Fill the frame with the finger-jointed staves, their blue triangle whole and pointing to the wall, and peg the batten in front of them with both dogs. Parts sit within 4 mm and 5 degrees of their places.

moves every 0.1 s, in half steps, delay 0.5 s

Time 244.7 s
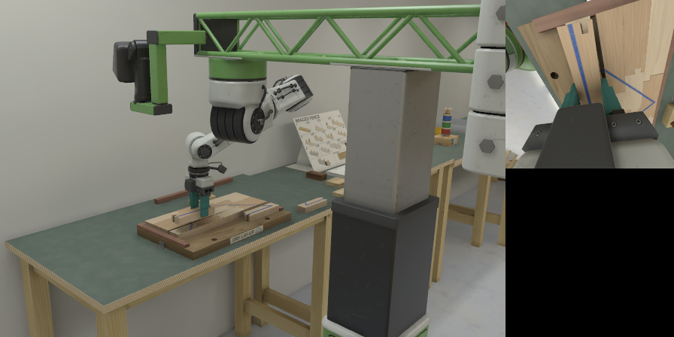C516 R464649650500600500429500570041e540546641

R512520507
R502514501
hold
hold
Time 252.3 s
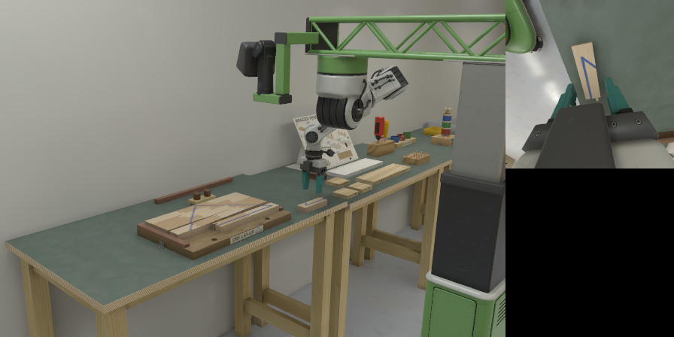C516 R562653728500600500429500570056e620544689

R504522505
R507544508
R505556507
R504556505e503558502
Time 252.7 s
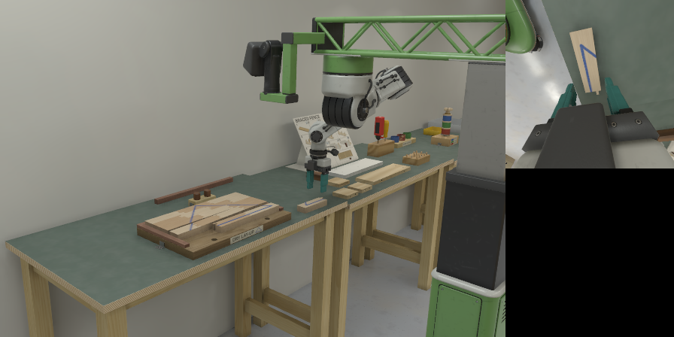C516 R565653730500600500429500570056e623544691

R503550502e507562495
R502536501e505546496
R500518500e501524498
hold
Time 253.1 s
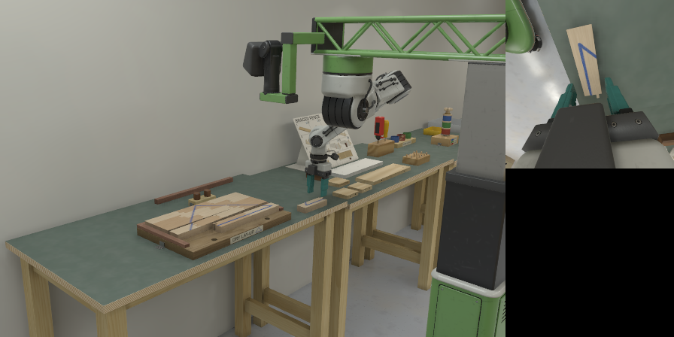C516 R566661731500600500429500570056e622550692

hold
R500500500500500500460
R500500500500500500460
R501498498500500500460
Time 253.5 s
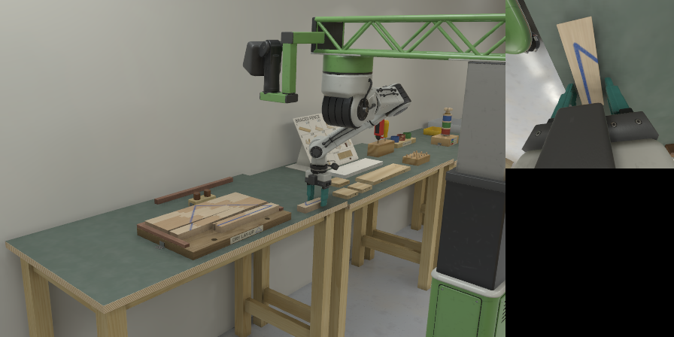C516 R566669731500600500429500570056e623560691

hold
R500500500500500500460
R500500500500500500460
R500500500500500500490
R500500500500500500490
R500500500500500500490
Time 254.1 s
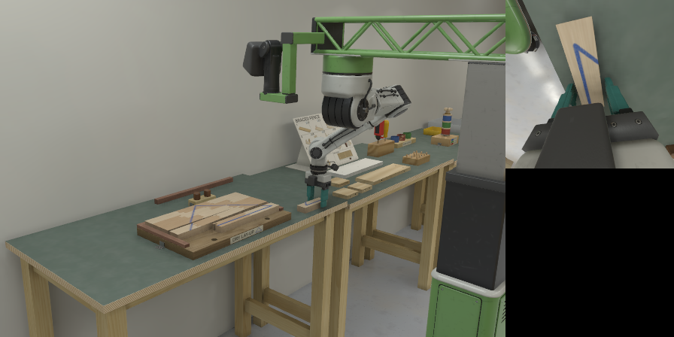C516 R566669731500600500429500570047e624560691

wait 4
R500478500
R498454499
R497430498
R490420490
R468428468e496446500
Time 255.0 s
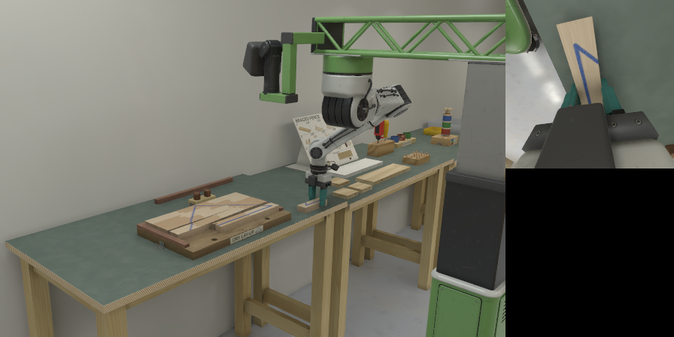C516 R567669731500600500429500570041e624560691

R441448446e487464506
R421472429e474490517
R413488418e468506523
R409496413500498500500e457516531
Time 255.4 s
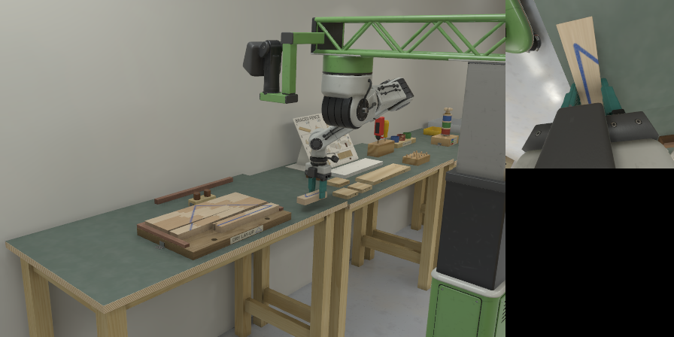C516 R565656731500600500429500570041e625551690

R406500414e450522536
R408500415
R408500415497498501500
R408500415
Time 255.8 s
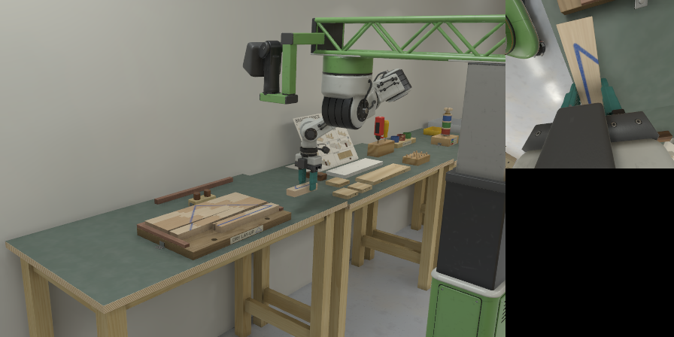C516 R550649716500600500429500570041e621547693

R408500415
R408498415e397538531
R409498413500498500500e390534527
R409498413e385536519
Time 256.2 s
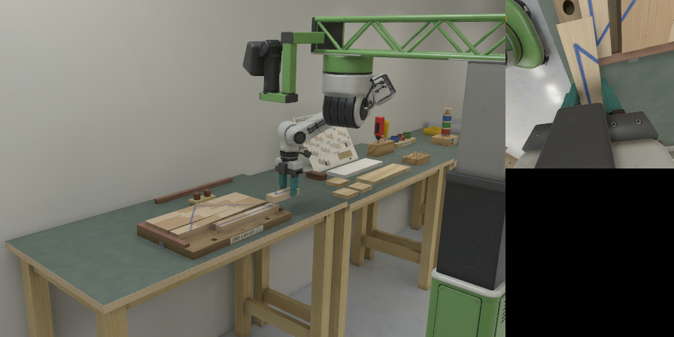C516 R530649698500600500428500569041e608553701

R408500415499498502500e381536510
R408500415e377534501
R408498415e373530492
R408498415e372526482
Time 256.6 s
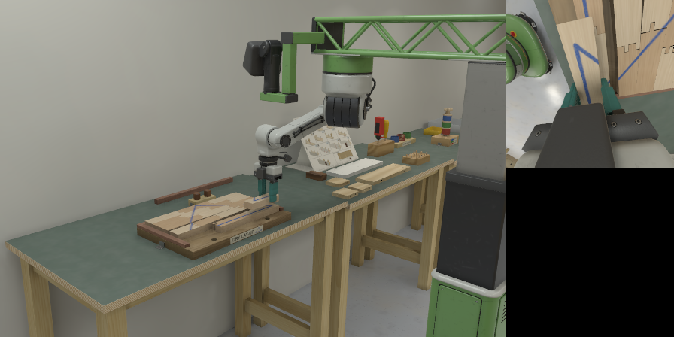C516 R511649680500600500427500569041e586561707

R410498416500498500500e374522474
R412500417e380526464
R415504419e389524457
R428512433e409522457
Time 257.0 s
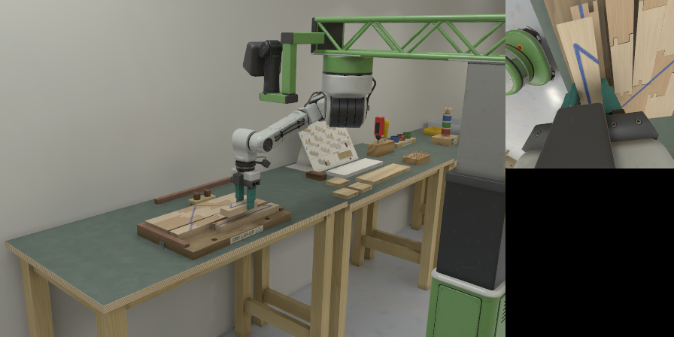C516 R491649661500600500427500568041e560568708

R446520450e435520465
R471522474
R490520490
R498512499
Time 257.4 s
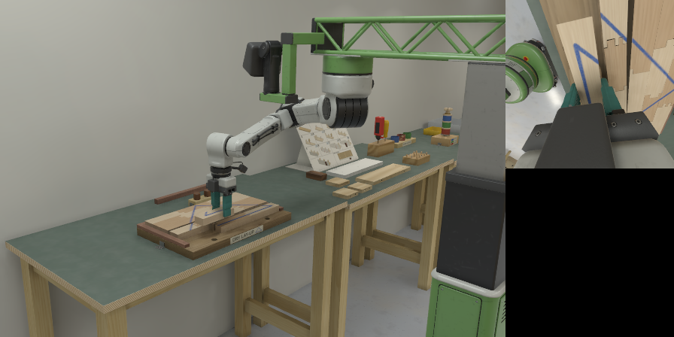C516 R472649644500600500426500568041e533573700

hold
hold
hold
hold
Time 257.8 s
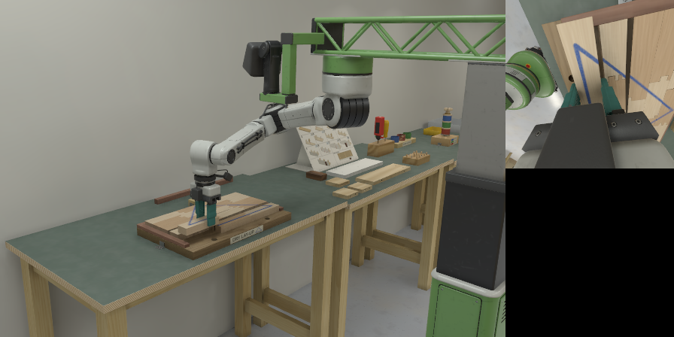C516 R464654637500600500426500568041e524577695

hold
R502498501
hold
hold
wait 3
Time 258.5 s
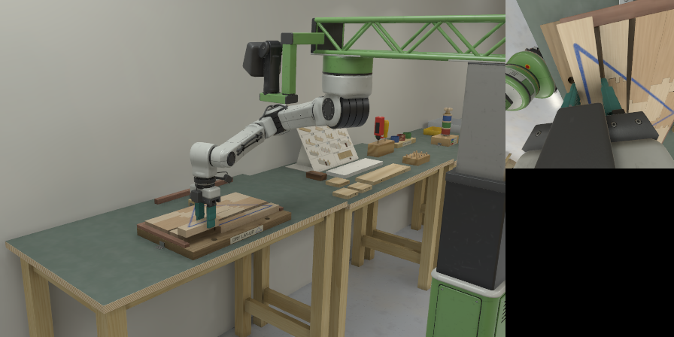C516 R464654637500600500426500568041e524577695

hold
R502500501
R504502505
R507504508
R505504507
R504502505
R502504501
R502508501
R501510498
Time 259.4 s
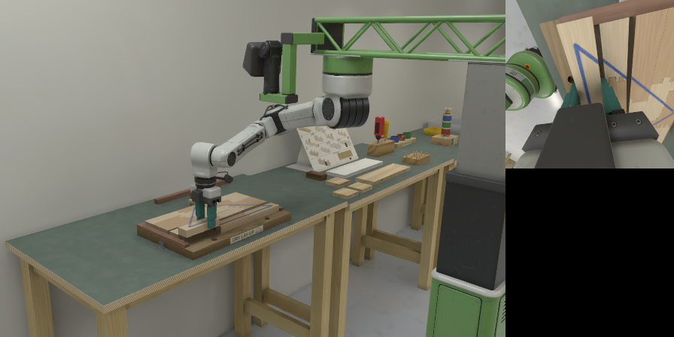C516 R465655638500600500426500568041e526578696

R504506500
R505502499
R504502500
R503506499
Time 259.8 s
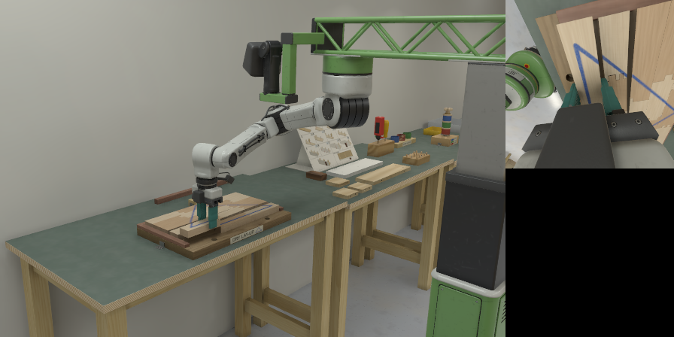C516 R465656639500600500426500568041e526578696

R502510501
R500510500
R500510500
R502510501
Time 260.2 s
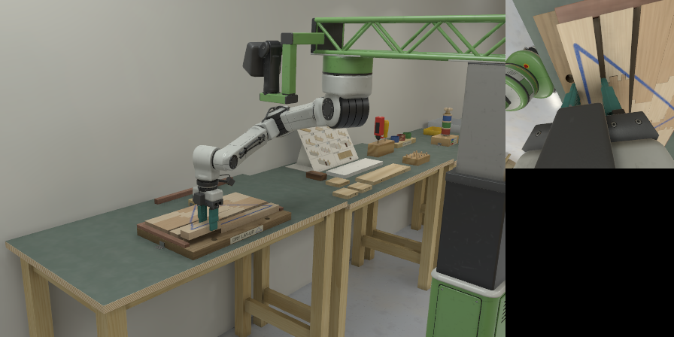C516 R466657638500600500426500568041e527579696

R502512501
R502512501500500500510
R502508501500500500506
hold
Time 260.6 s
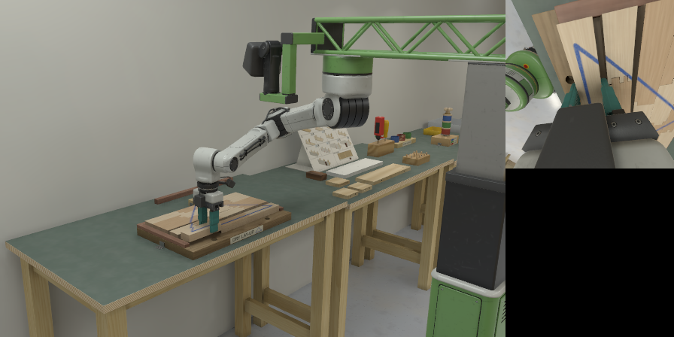C516 R466659638500600500426500568041e527581696

hold
R500500500
hold
hold
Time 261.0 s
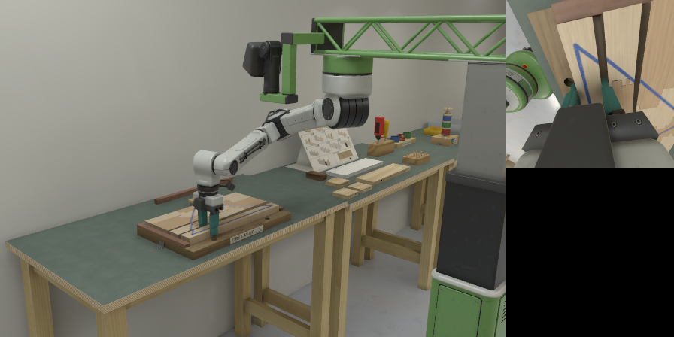C516 R466662638500600500426500567041e527582695

hold
hold
R500480500
R501464498
R506462490e494476503
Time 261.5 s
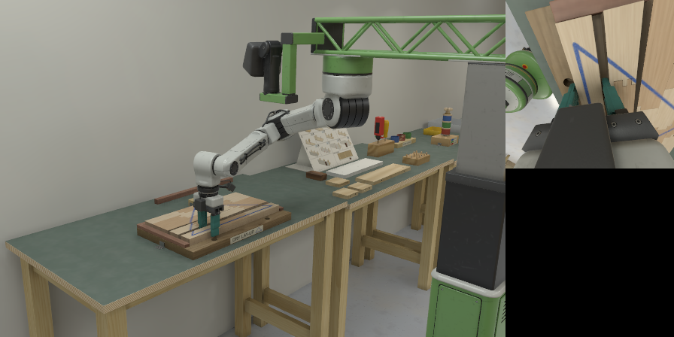C516 R466662639500600500426500567047e527582695

R512470479
R523480456
R532494440
R532508445
R522520462
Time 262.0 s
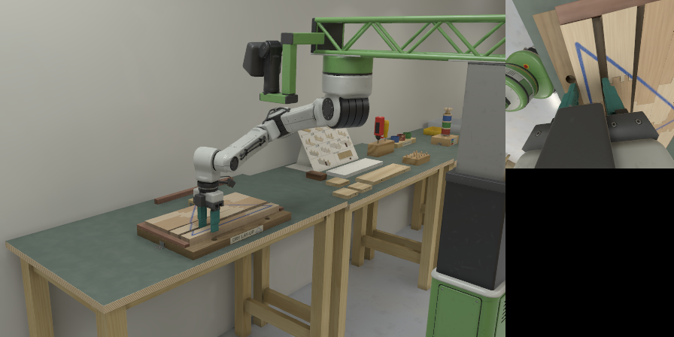C516 R467657638500600500426500567047e527579696

R511532481
R503540495e498518492
R492528507
R487510511
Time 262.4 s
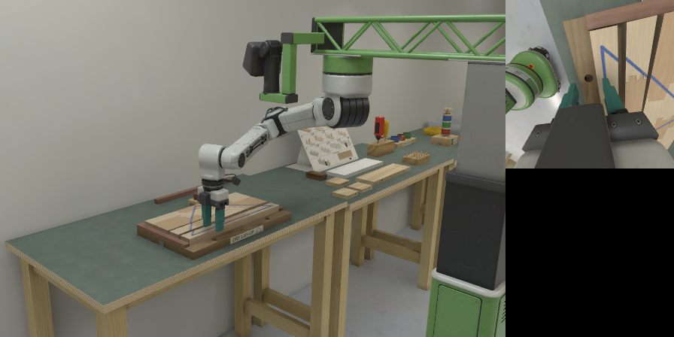C516 R472655627500600500426500567047e524581694

R485500514
R484500516
R484500516
R486500513
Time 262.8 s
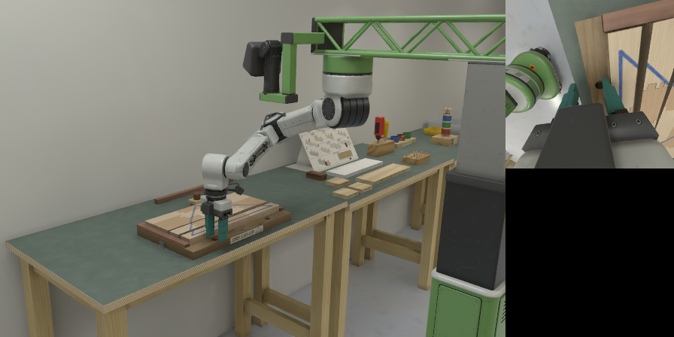C516 R473662625500600500426500567047e524584692

R491500508
R498500503
R513500494
R532500488
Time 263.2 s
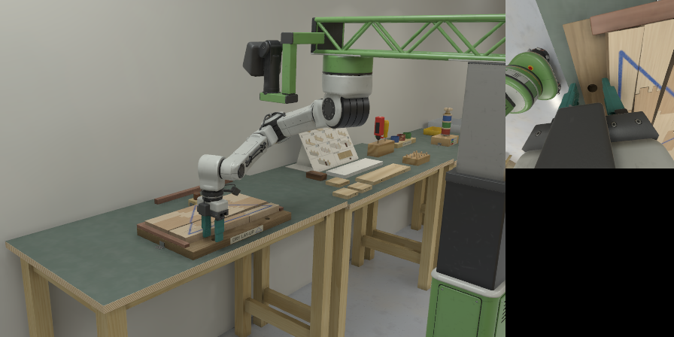C516 R470662628500600500426500567046e524584692

R550500501
R561498526
R569498556e576480541
R573500574e593470547
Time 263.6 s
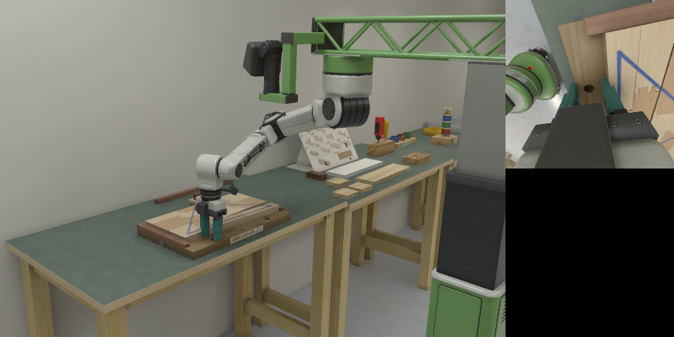C516 R470662628500600500426500567047e524584693

R576500581e604466544
R578500582
R577500583
R577500583
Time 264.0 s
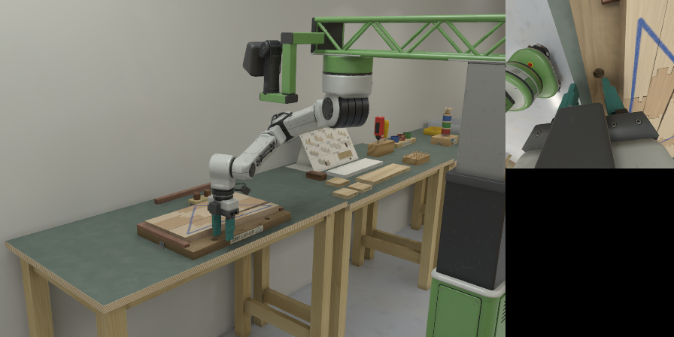C516 R482662634499600500426500568047e535583698

R577498583
R575498582
R566500575e586454499
R554500563e569458496
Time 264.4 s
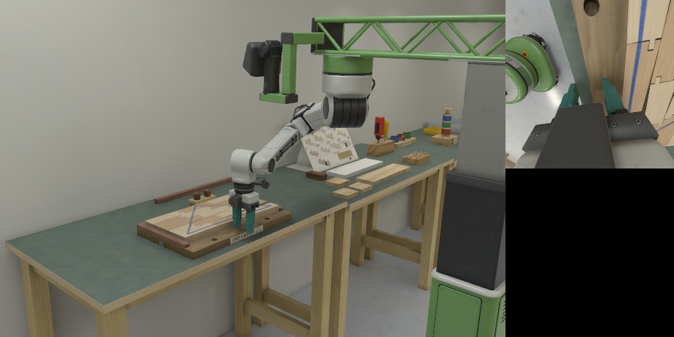C516 R499662651499600500426500567047e559576706

R529500549e537472496
R510500535e514480499
R492500526
R487498523
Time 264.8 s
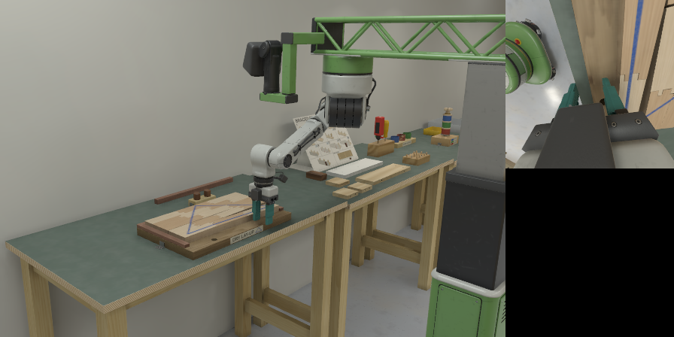C516 R514662668500600500426500567047e581566708

R485498519
R487500515
R492500509
R497500505
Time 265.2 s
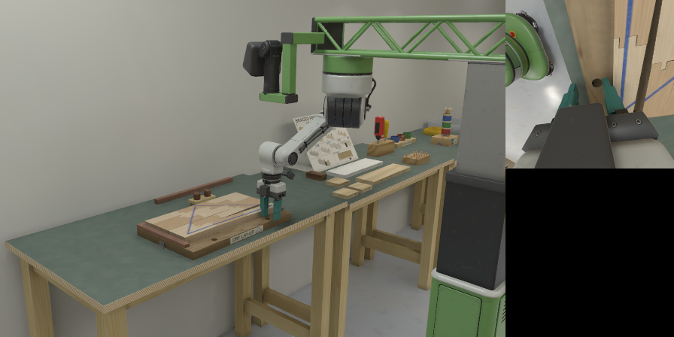C516 R518662677500600500426500567046e586561707

hold
hold
R504500498
R508496493
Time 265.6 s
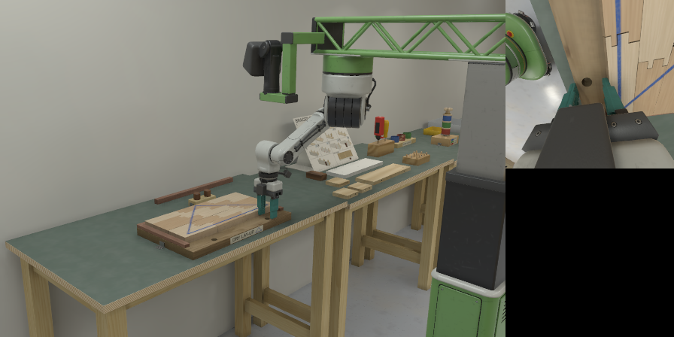C516 R515662680500600500426500567046e585561708

R509476492
R505456496
R491446511
R472448528500500500489
R447462557
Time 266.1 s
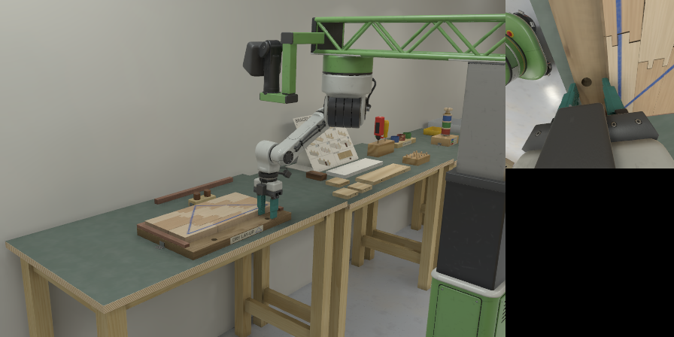C516 R516662679500600500426500567047e585561708

R426478580e441472506
R416490590e430484506
R412496593
R411498594502498501500
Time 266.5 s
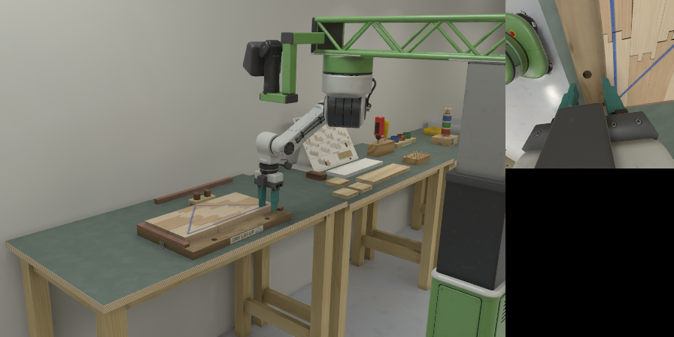C516 R514652682500600500426500567047e585552708

R411500594
R412500593e421520496
R414500594e414524492
R413500595e410530488
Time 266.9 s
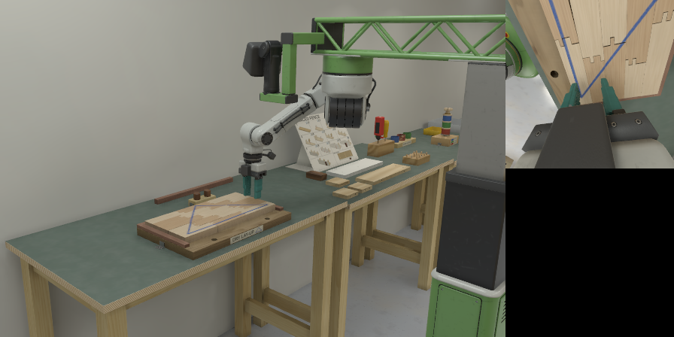C516 R497649700500600500426500567036e572548709

R415502592500498500500e406540478
R425506582e403540472
R438512568
R461520544
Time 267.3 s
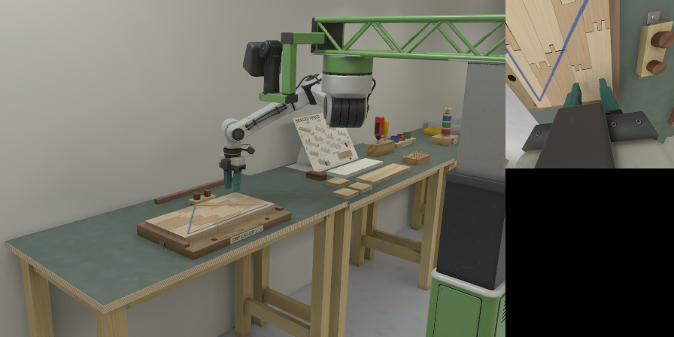C516 R478649720500600500426500567036e555553708

R482524524
R496514511
R499506502
hold
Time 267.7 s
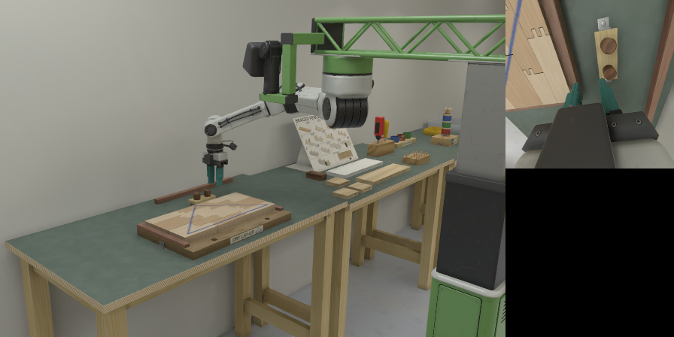C516 R462650738500600499425501566036e534562703

R502500501502500501500
hold
hold
hold
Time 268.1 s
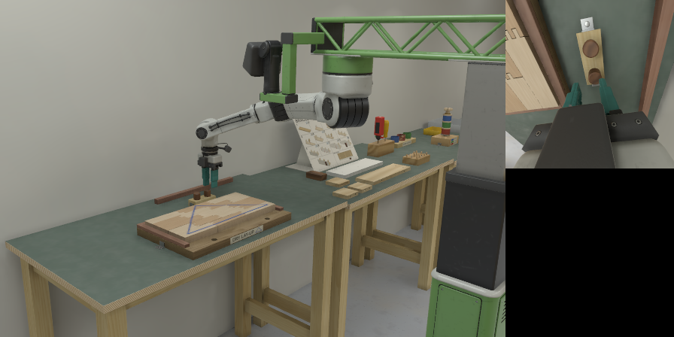C516 R459653740500600499425501566036e529566700

B503499500
B509497500
B515494500
B520493500
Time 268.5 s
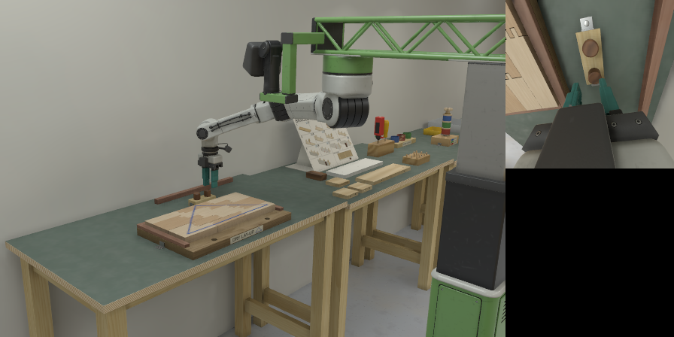C516 R459653741500600500425500566036e530566700

B524492499
B528490499
B531489500
B532489500
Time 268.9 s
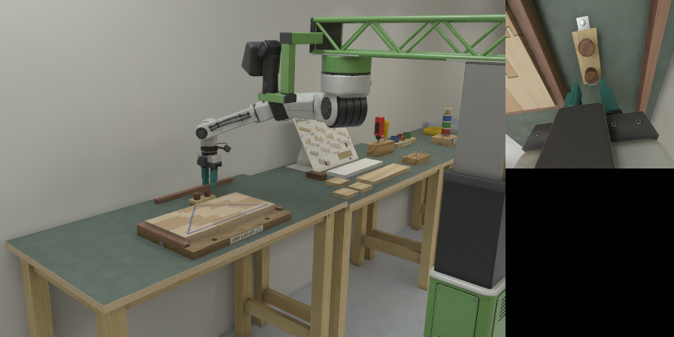C516 R457653744500600500425500566036e528566704

B532489499
B532489499
B530490500
B526491500
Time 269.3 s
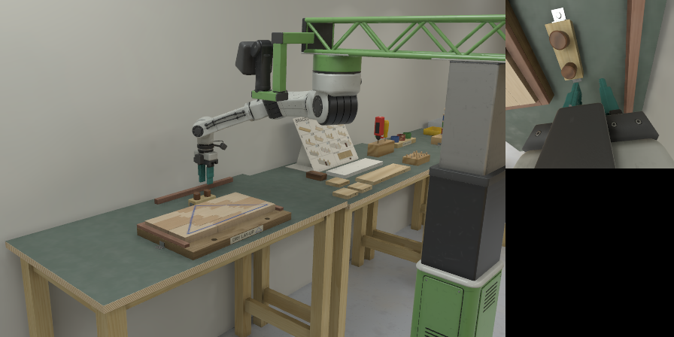C516 R452653756500600500425500566036e523566716

B521492500
B516494500
B511496500
B506498499
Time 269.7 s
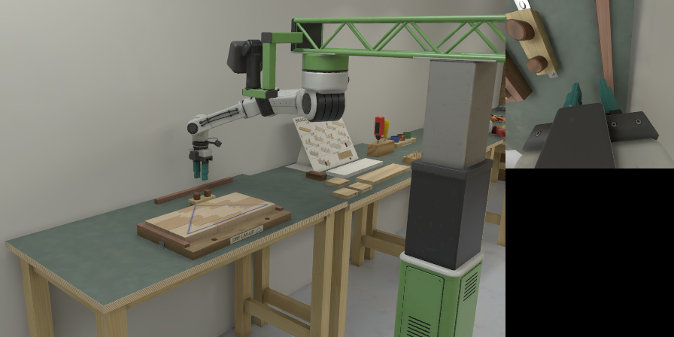C516 R445653770500600500425500566036e516566729

hold
hold
hold
hold
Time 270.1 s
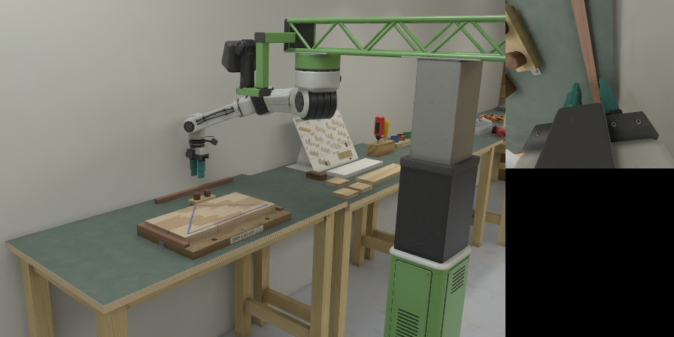C516 R442653777500600500425500566036e513566736

R498522496
R495544493
R495560493
R497558498
R498550499
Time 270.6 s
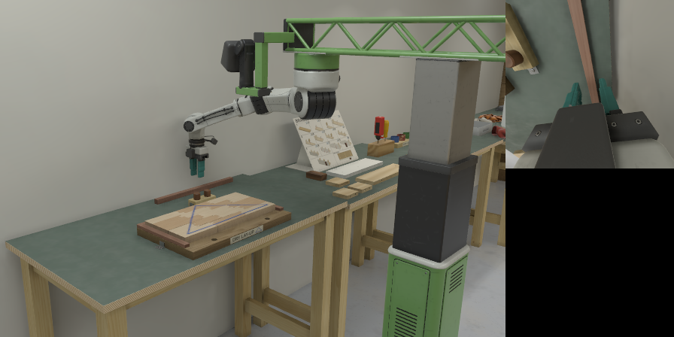C516 R442653777500600500425500566036e513566737

R499534497
R501518498
hold
hold
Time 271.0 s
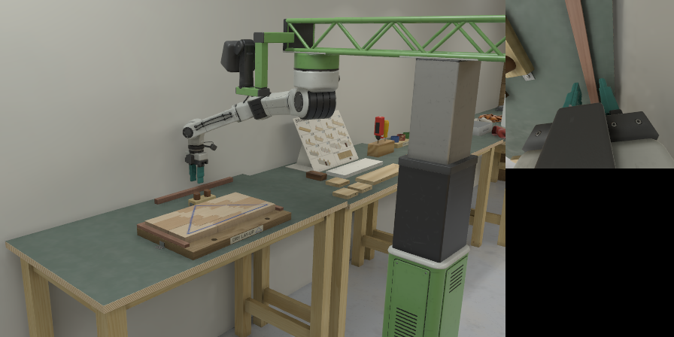C516 R441663776500600500425500566036e509574734

R500498500500500500464
hold
hold
hold
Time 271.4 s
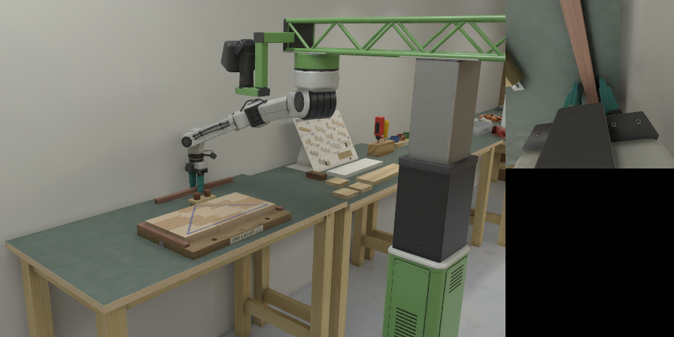C516 R441669776500600500425500566036e507578732

hold
hold
hold
hold
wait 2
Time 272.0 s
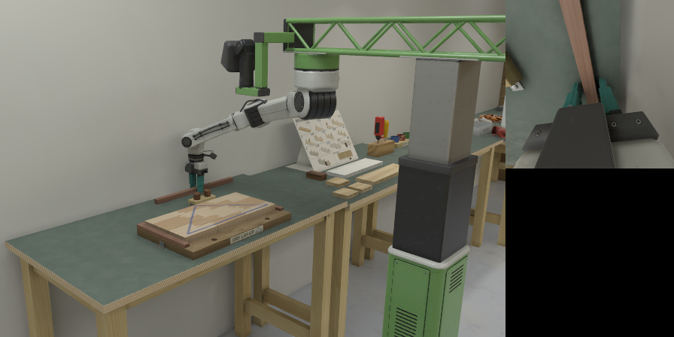C516 R441669776500600500425500566027e507578732

R500482500e503482506
R500462500e510468515
R501438503e519454520
R500426500
R500422500
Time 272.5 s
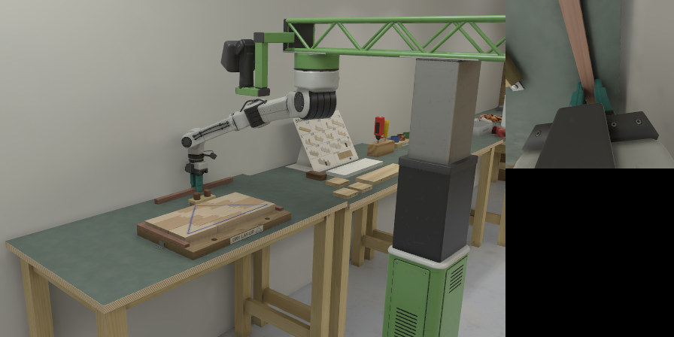C516 R441669776500600500425500566020e507578732

R501434498
R501452498
R500468500
R500484500
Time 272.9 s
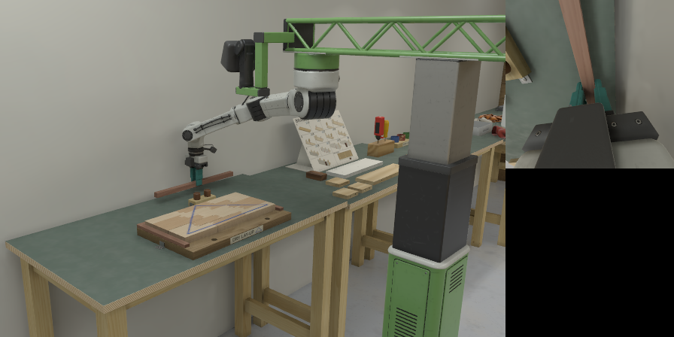C516 R441658777500600500425500566020e511569735

hold
hold
hold
hold
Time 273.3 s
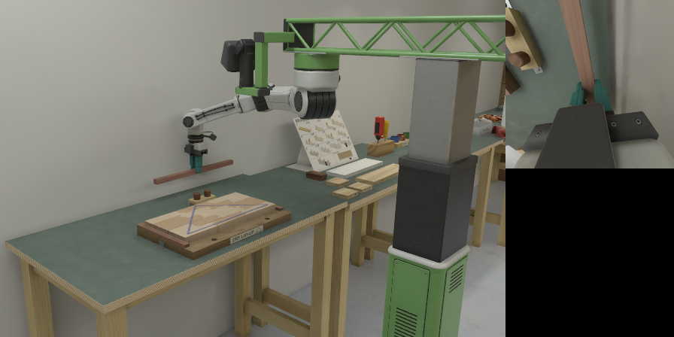C516 R441647776500600500425500566020e514563738

hold
R499500497
hold
hold
R500498500
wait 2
B496496500
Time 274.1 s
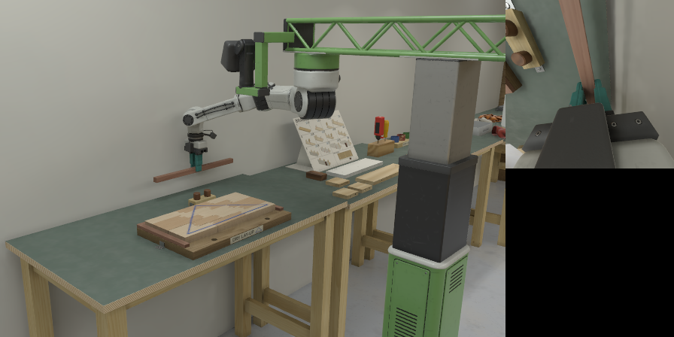C516 R441647776500600500425500566020e514562738

B489488500
B481481500
B475475500
B471470500
B468466500
B467466500
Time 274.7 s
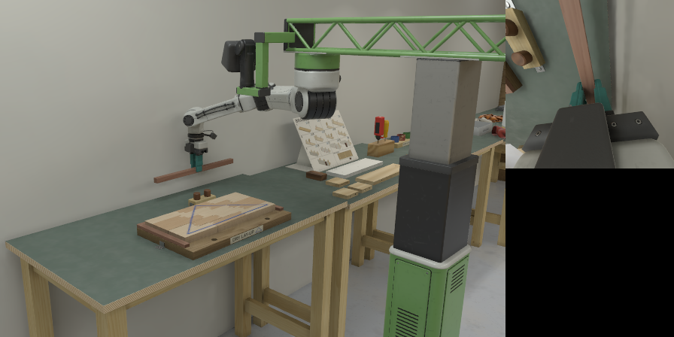C516 R444647776500600500425500566020e517562738

B468467501
B471470501
B476475500
B482482499
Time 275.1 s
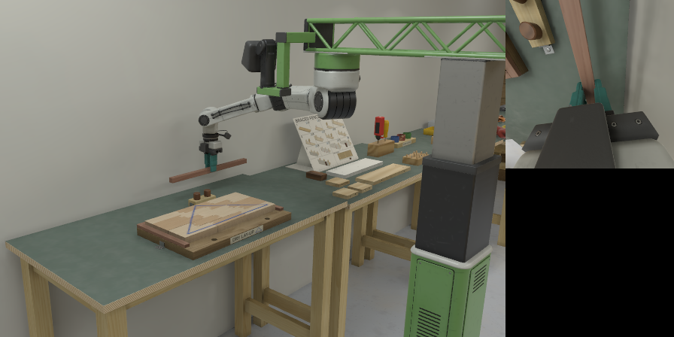C516 R462647777500600500425500566020e535562738

B489490500
hold
hold
hold
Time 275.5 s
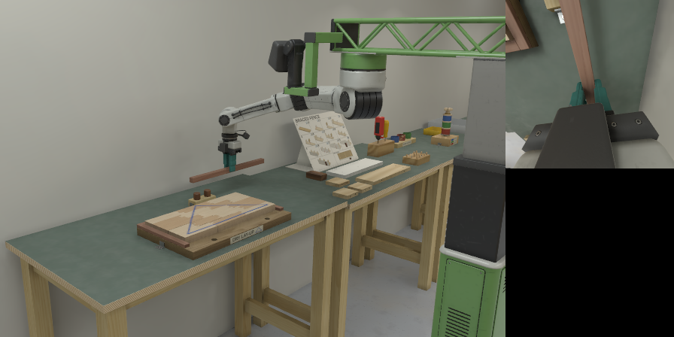C516 R481647777500600500425500566020e554562739

hold
hold
R502498480
R502498455
